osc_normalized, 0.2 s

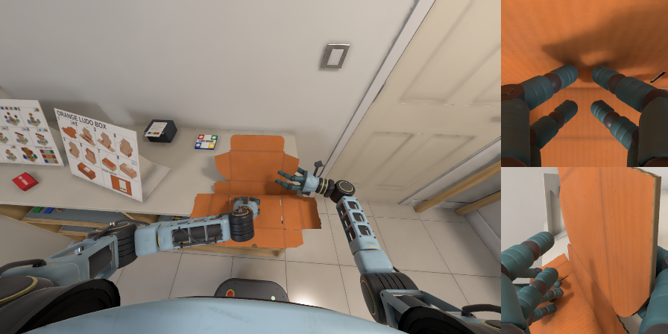R 513 -91 924, 30 95 2, 86 -26 -45, 50, tips 19 -33 131, 19 34 131, -19 31 131, -19 -33 131. L 426 37 828, 66 -1 -75, 1 100 0, 11, tips 18 14 130, 19 -13 129, -19 -14 131, -19 14 131. Base. Head 4 52. Camera 127 3 1446, 62 4 -79, 7 -100 0

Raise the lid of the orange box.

[-0.100, -0.009, 0.009, -0.049, -0.204, 0.092, 0.11, 0.000, 0.000, 0.000, 0.000, 0.000, 0.000, 0.000, 0.000, 0.000, 0.000, 0.000, 0.000, 0.000, 0.000, 0.000, 0.000, 0.000, 0.000, 0.75, 0.000, 0.000, 0.000, 0.000, 0.000, 0.000, 0.000, 0.000, 0.000, 0.000, 0.007, 0.002, 0.000, 0.000, 0.000, 0.000, 0.000]
